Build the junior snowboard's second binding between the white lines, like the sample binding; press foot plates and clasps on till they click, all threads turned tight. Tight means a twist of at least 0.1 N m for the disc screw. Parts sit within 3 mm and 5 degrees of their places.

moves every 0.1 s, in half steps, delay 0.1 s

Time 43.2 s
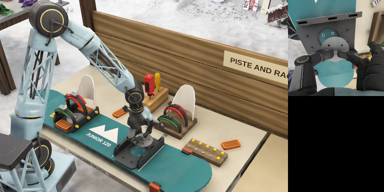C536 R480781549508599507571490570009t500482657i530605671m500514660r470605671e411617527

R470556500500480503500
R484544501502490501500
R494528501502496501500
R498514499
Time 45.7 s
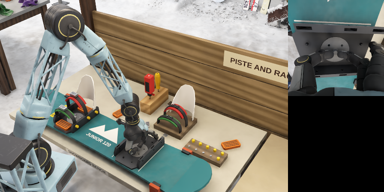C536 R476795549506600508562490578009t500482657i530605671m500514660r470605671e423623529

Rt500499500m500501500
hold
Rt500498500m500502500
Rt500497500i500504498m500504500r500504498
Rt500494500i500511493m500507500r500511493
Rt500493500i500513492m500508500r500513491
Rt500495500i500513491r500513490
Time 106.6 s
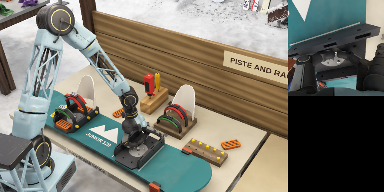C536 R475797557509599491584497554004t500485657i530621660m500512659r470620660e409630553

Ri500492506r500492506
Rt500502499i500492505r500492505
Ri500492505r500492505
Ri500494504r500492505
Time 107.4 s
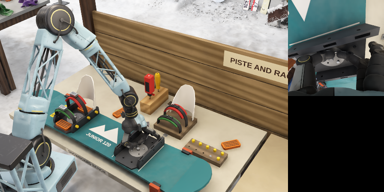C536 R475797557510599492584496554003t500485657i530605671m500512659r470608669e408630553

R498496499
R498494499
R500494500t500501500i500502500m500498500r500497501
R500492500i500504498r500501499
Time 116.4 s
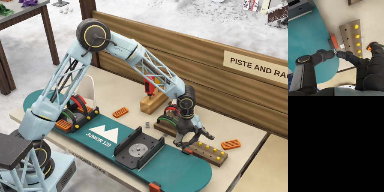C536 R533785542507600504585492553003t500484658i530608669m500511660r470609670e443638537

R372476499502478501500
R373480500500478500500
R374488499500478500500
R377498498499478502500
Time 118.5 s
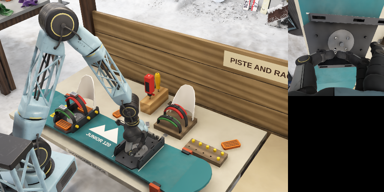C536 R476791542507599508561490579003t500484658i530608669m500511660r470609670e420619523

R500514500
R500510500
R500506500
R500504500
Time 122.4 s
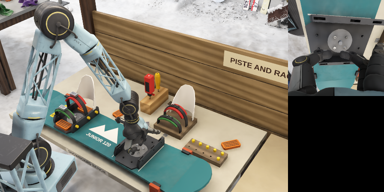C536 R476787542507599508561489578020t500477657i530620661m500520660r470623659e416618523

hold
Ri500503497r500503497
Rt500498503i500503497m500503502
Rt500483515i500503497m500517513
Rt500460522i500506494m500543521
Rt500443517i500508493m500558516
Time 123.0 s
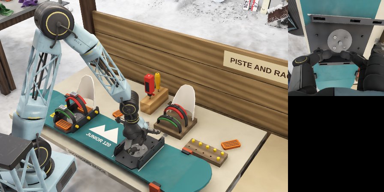C536 R476787542507599508561489578027t500474662i530617664m500524664r470623659e416618523

Rt500448506m500552505
Rt500463497m500532497
Rt500480496
Ri500505496m500505499
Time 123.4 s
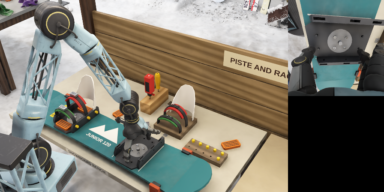C536 R476787542507599508561489578146t500416678i530621660m500585679r470623659e416618523

hold
R501496506500498500500t500503500i500503497m500496500r500502498
R503488515499494502500t500507500m500492500
R506478535499486502500t500510500m500489500
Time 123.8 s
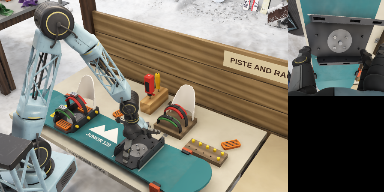C536 R476787543507599508561489579152t500408676i530625657m500589678r470622659e416618523

R509466557499476502500t500510499m500490499
R512454580499466502500t500509499m500489499
R517444599499458502500t500508499m500490499
R519440613497452500500t500507499m500489500
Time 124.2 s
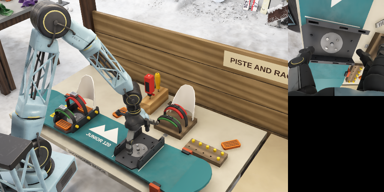C536 R477780553504600508548491587132t500420676i530625657m500575678r470621660e412617525

R520438622497450500500t500507500m500489501
R518438623497448500500t500507500m500489501
R520438622497450500500t500508500m500488500
R520438622497450500500t500509500m500489500e505518536
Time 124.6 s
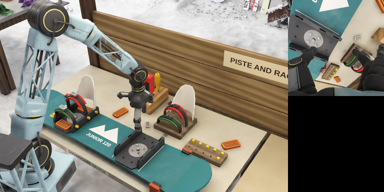C536 R481768577501600507515493599111t500428676i530625657m500562678r470621660e410618529

R520440622497450500500t500509500m500489500e509522540
R520442622497450500500t500509500m500489500e517526543
R520446624497448500500t500509500m500488500e522530547
R520452627500448500500t500509500m500495500e527538554
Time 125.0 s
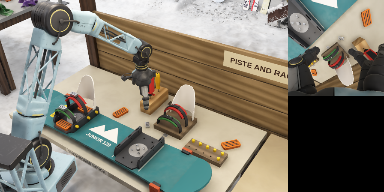C536 R484757599499600504483496599092t500436676i530625657m500551678r470621660e412622537

R519460629498446499500t500510500m500495500
R520472627498448499500t500509500
R519486626498448499500t500509500
R517504612500454497500t500510500
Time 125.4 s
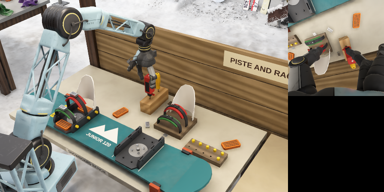C536 R488746628499600501444499583072t500447676i530625657m500542678r470621660e418631549

R516518591500462497500t500502500i500498502m500495499r500502498
R509526563501474498500t500501500i500500501m500499500r500503497
R506530538501484498500t500502500
R504522518503492500500t500502500m500499500
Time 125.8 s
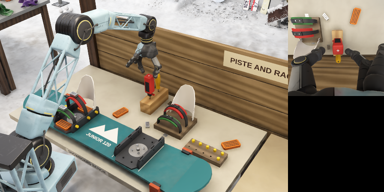C536 R491749647499600499423500564063t500453676i530624657m500539678r470621661e424644561

R501512506t500504499i500497502m500495499r500501499
R502506501t500503500i500501499m500501500r500504496
Ri500503497r500505496
Ri500503497r500505496
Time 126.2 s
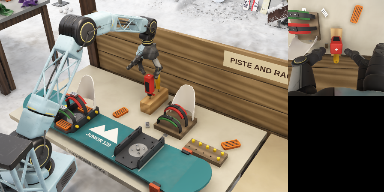C536 R492752649500600500421500561058t500456676i530620661m500537678r470620661e426646563

Ri500504496r500505496
Ri500504496
R498504499i500503497r500501499
R497516500500498500500
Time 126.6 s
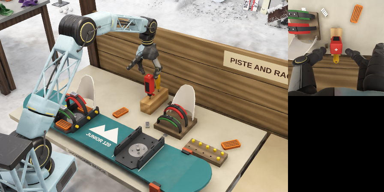C536 R491752650500600500421500562060t500457676i530621661m500540678r470624657e426646563

R496534499499496502500i500503497
R496552499499496502500i500503497
R498564499i500503497
R498568499
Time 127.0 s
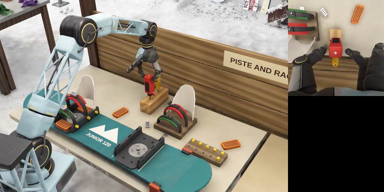C536 R491758650499600500420499560060t500457676i530619662m500540678r470625657e427648564

R500558500i500506495
R500540500
R500522497
hold
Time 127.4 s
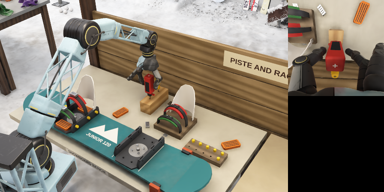C536 R491770650499600499420499560060t500457676i530621660m500540678r470625657e429652566

R500502500
hold
Rt500504500m500496500
Rt500505500m500495500
Rt500505500m500495500
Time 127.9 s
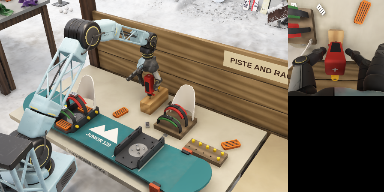C536 R491771649499600500420499560059t500457676i530624657m500540678r470625657e429652567

Rt500505500m500495500
Rt500505500m500495500
Rt500506500m500495500
Rt500506500m500495500
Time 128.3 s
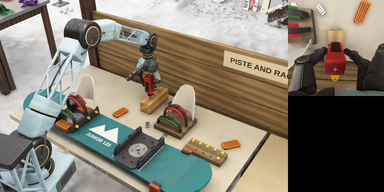C536 R491771649499600500420499560048t500463676i530624657m500534678r470625657e429652567

Rt500506500m500495500
Rt500506500m500495500
Rt500507498m500490497r500499501
Rt500521492i500497503m500468487r500495504
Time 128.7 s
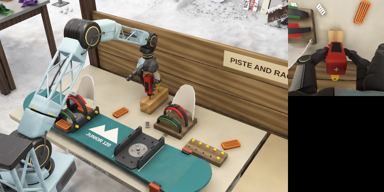C536 R491771649499600500420499560039t500468676i530624657m500530679r470625657e429652567

Rt500533485i500493506m500450473r500493506
Rt500537483i500491508m500446469r500493506
Rt500537483i500492507m500445469r500492506
Rt500536483i500492506r500492506
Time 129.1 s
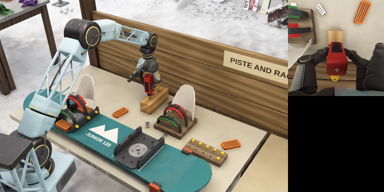C536 R491771649499600500420499560035t500471675i530618663m500529677r470618662e429652567

Ri500493505r500492506
Ri500495504r500492505
Ri500494504r500492505
Ri500496502r500493504
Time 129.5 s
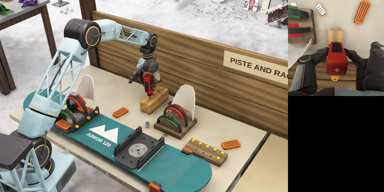C536 R491771649499600500420499560035t500471675i530611668m500529678r470610668e429652567

R500494500i500499501r500492504
hold
Rm500445468r500494503
Rr500494503
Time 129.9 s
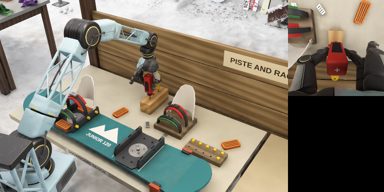C536 R491771649499600500420499560035t500471675i530605672m500529678r470600674e429652567

hold
hold
R501490498
R501482498
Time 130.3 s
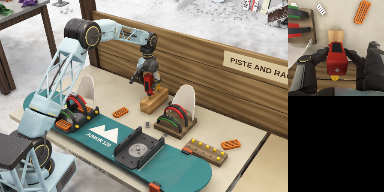C536 R491771649499600500420499560035t500471675i530606672m500529677r470595676e429652567

R500468500
R498454499
R501438496
R501430488e485474483
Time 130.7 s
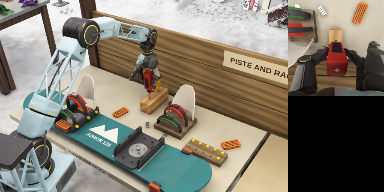C536 R491764649499600500420499560035t500471675i530606672m500529677r470595676e428650565

R506428472e485466473
R511434453e488460463
R518444425e489450449
R519458403
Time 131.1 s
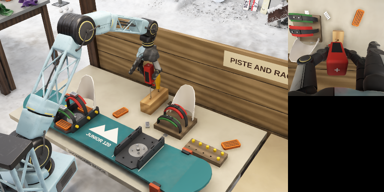C536 R492751643499600500420499560035t500471675i530606672m500529677r470595676e426643559

R517474387
R516486375
R509496371
R503500368498502499500
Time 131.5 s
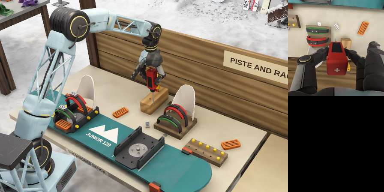C536 R496747619499600500420499560034t500471675i530606672m500529677r470595676e423632546

R495500370
R489500370
R482502370
R476502370499502502500
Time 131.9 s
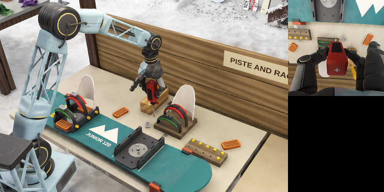C536 R495747593500600500420500561034t500471675i530606672m500529677r470595676e419622531

R470500373
R464500376
R459504383
R460508395
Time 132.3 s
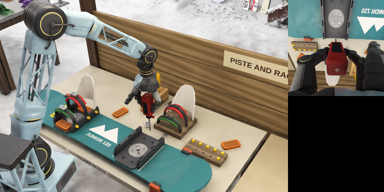C536 R489748567500600500421500561034t500471675i530606672m500529677r470595676e411614516

R467512416
R474514439
R486514466
R492510484
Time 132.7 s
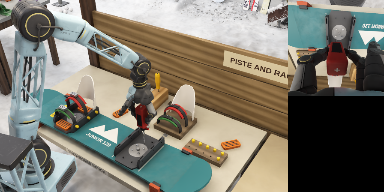C536 R483751551500600500421500561034t500471675i530606672m500529677r470595676e405610507

R498508496
R498504499
hold
hold
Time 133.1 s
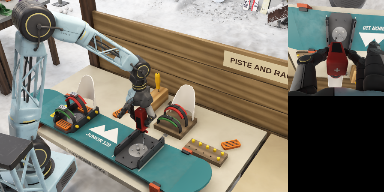C536 R482753550500600499421500561034t500471675i530606672m500529677r470595676e405610507

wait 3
R502500501
hold
R500500500
hold
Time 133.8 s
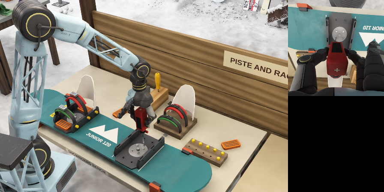C536 R482753550500600499421500561034t500471675i530606672m500529677r470595676e405610507

hold
R499502502
R499508502502500501500
R497514500
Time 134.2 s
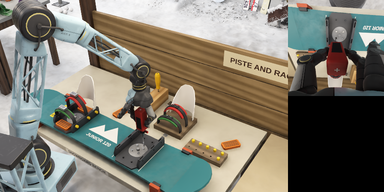C536 R482754550500600499421500561034t500471675i530606672m500529677r470595676e405610507

R498516499502500501500
R498514499
R500512500
R500510500
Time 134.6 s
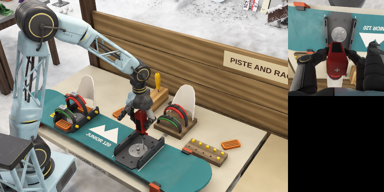C536 R482757550499600500421499561034t500471675i530606672m500529677r470595676e407611508

R500514500
hold
R498514499
hold
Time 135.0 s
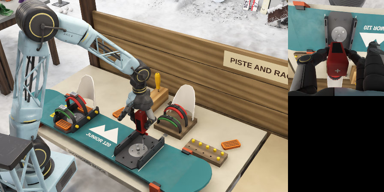C536 R482757550499600501421499561034t500472675i530606672m500529677r470595676e408611508

R498514499
hold
R500514500
hold
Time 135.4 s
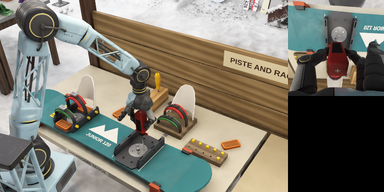C536 R482757550499600501421499561034t500472675i530606672m500529677r470595676e408611508

hold
R498514499
hold
R498514499
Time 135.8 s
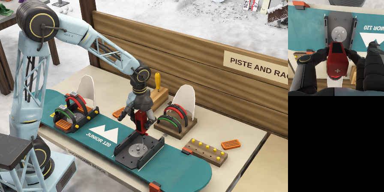C536 R482757550499600501421499561034t500472675i530606672m500529677r470595676e408611508

hold
hold
R498514499
hold
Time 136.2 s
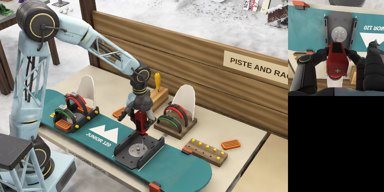C536 R482758550499600501421499561034t500472675i530606672m500529677r470595676e408611508

hold
R500514500
hold
hold
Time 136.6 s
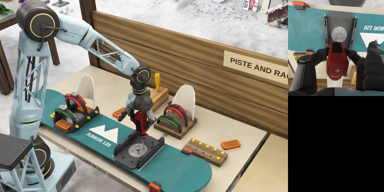C536 R482758550499600501421499561034t500472675i530606672m500529677r470595676e408611509

R498514499
hold
hold
hold
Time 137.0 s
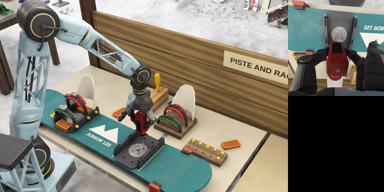C536 R482758550499600501421499561034t500472675i530606672m500529677r470595676e408611509

hold
Rm500445470
hold
hold
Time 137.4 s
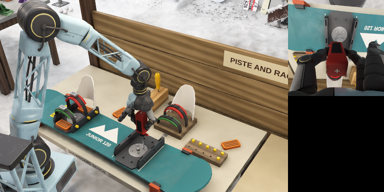C536 R482758550499600501420499560034t500471675i530606672m500529677r470595676e408611509

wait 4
R498514499
hold
hold
R498512499
R498508499
R498504499500500500500
R497496500500498500500
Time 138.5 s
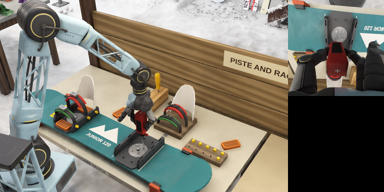C536 R482758550499600501420499560034t500471675i530606672m500529677r470595676e408611509

R493486499500498500500
R484476498500498500500
R468468496500500500500
R452474493500502500500
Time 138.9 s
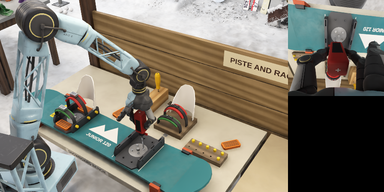C536 R481756550499600501419499558034t500471675i530606672m500529678r470595676e406611507

R446484494500504500500
R449492494500506500500
R462502493
R478506496
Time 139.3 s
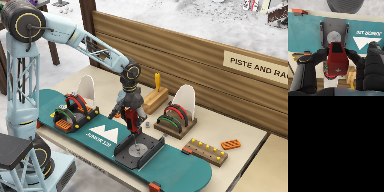C536 R471753549499600501420499560034t500471675i530606672m500529678r470595676e398608502

R493506499
R497504500
hold
hold
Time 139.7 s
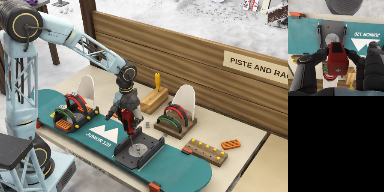C536 R468754548499600501421499561034t500471675i530606672m500529678r470595676e397608501

hold
R500502500
R500508500500500503500
R498514499
R500516497502500501500
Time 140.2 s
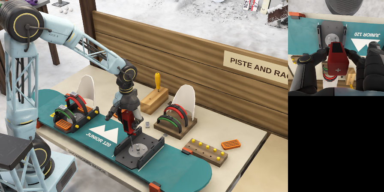C536 R468755548498600501421498561034t500471675i530606672m500529678r470595676e398608502

R500514497502500501500
R498514499
R500518500
R499520502
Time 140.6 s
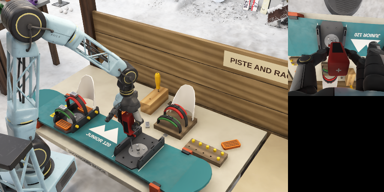C536 R468757548497600502421497561034t500472674i530606672m500530678r470595676e399608503

hold
hold
R498520499
hold
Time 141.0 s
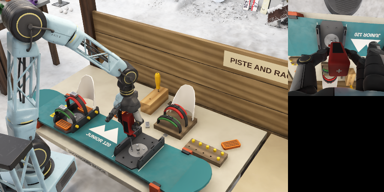C536 R468757548497600502421497561034t500472674i530606672m500530678r470595676e399608503

hold
hold
R498520499
hold
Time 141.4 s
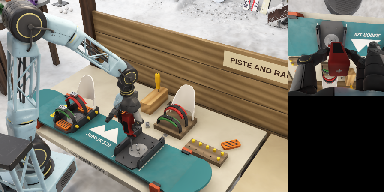C536 R468757548497600502421497561034t500473674i530606672m500530678r470595676e399608503

hold
hold
hold
hold
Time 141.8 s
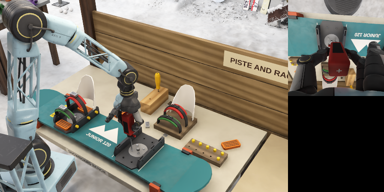C536 R468758548497600502421497561034t500473674i530606672m500530678r470595676e399608503

R500520500
hold
hold
hold
